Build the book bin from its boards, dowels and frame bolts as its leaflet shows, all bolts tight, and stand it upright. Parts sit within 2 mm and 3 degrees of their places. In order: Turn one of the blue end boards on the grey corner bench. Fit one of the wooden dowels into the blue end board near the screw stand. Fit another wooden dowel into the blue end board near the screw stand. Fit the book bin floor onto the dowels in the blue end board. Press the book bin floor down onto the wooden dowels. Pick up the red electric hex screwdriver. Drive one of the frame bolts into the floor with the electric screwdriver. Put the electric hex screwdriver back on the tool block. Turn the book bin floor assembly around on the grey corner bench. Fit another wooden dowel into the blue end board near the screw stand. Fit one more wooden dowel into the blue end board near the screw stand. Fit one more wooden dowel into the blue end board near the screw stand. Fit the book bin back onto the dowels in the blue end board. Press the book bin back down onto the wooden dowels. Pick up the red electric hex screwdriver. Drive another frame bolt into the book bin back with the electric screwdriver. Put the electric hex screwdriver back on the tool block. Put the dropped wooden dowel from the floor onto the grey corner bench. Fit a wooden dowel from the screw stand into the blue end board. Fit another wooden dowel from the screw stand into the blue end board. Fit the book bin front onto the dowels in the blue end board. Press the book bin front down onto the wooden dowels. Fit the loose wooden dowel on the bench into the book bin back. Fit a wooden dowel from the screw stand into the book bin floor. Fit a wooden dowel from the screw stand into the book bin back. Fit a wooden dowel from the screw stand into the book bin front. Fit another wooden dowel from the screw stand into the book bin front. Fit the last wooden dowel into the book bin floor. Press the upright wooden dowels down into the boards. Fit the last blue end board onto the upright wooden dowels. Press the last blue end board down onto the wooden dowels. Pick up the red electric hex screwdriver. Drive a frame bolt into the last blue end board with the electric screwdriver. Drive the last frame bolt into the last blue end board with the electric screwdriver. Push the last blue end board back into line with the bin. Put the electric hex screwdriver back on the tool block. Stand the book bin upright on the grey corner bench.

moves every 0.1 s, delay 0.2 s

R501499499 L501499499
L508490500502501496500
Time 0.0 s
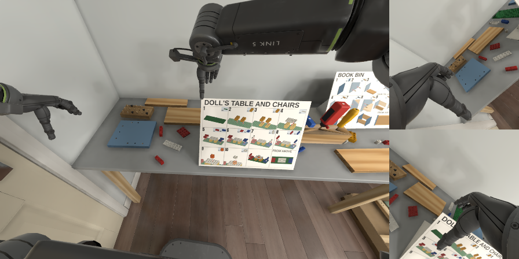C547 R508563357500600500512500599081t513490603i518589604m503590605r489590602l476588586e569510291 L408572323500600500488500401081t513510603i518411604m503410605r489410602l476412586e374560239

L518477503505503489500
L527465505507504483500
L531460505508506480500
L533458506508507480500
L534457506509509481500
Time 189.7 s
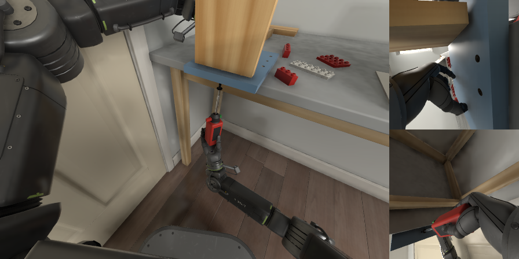C547 R519592333494400500480501598035t517517604i513565606m502563608r488560604l476572592e576621260 L532534355569563535451506587038t512498604i518422606m504471564r492472556l483471551e443516309

hold
hold
R500498499
R500497499
hold
hold
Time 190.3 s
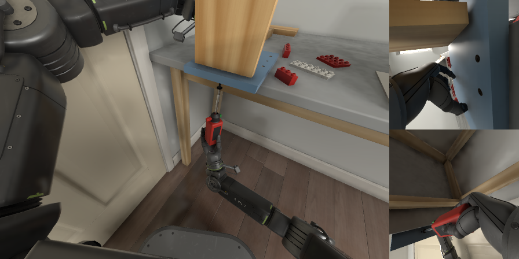C547 R519592333494400500480501598035t517517604i513565606m502563608r488560604l476572592e576621260 L532534355569563535451506587038t512498604i518422606m504471564r492472556l483471551e443516309

hold
R501496500
R501494500
R500492500
R500491500
R500491500
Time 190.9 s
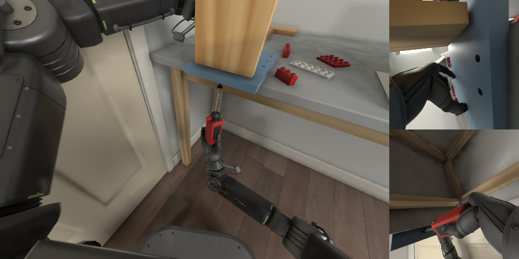C547 R519590332494400500480501598035t517517604i513565606m502563608r488560604l476572592e577620260 L532534355569563535451505587038t512498604i518422606m504471564r492472556l483471551e443516309

R500492500
R500493500
R500494500
R501495500
R500496499
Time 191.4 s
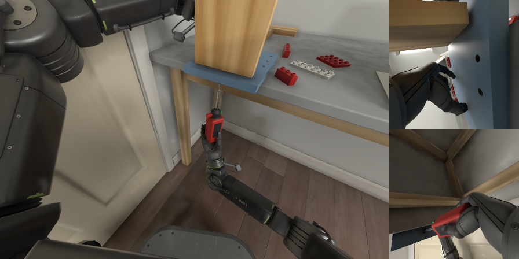C547 R519587333494400500480501598035t517517604i513565606m502563608r488560604l476572592e577620260 L532534355569563535451505587038t512498604i518422606m504471564r492472556l483471551e443516309

R500496499
hold
hold
hold
hold
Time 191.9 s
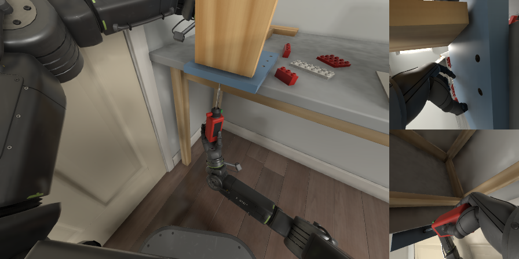C547 R519587332494400500480501598035t517517604i513565606m502563608r488560604l476572592e577620260 L532534355569563535451505587038t512497604i518422606m504471564r492472556l483471551e443516309

hold
R500496500
hold
hold
hold
hold
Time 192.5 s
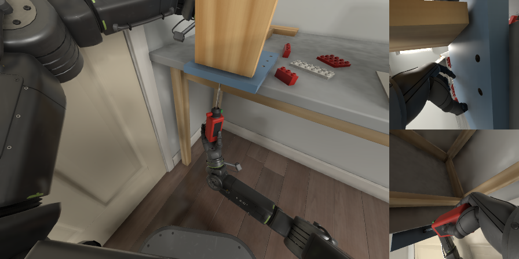C547 R519587332494400500480501598035t517517604i513565606m502563608r488560604l476572592e577620260 L532534355569563535451505587038t512497604i518422606m504471564r492472556l483471551e443516308

hold
hold
hold
R500496499
hold
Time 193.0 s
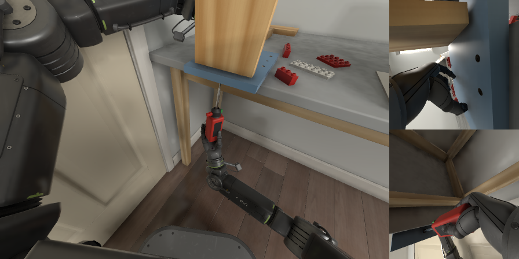C547 R519587332494400500480501598035t517517604i513565606m502563608r488560604l476572592e577620260 L532534355569563535451505587038t512497604i518422606m504471564r492472556l483471551e443516308

hold
R500496500
hold
R500495500
hold
